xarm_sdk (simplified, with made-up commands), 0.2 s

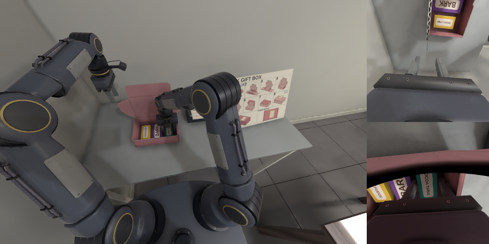R 472 -2 19, 0 0 -100, -4 -100 0, 57. L 550 229 238, 1 3 -100, -100 4 -1, 40. Base. Camera 47 -13 623, 61 -11 -79, -18 -98 0
right.set_servo_cartesian([472.5, -1.6, 18.6, 180.0, 0.1, -2.3])
right.set_gripper_position(440)
left.set_servo_cartesian([549.8, 228.7, 238.0, -179.6, 1.9, -92.1])
left.set_gripper_position(311)
base.move(0.0, 0.0, 0.0)

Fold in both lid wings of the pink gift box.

right.set_servo_cartesian([472.4, -1.8, 40.8, 179.9, 0.1, -2.3])
left.set_servo_cartesian([550.1, 228.8, 237.9, -179.6, 1.9, -92.1])
base.move(0.0, -0.1, 0.0)
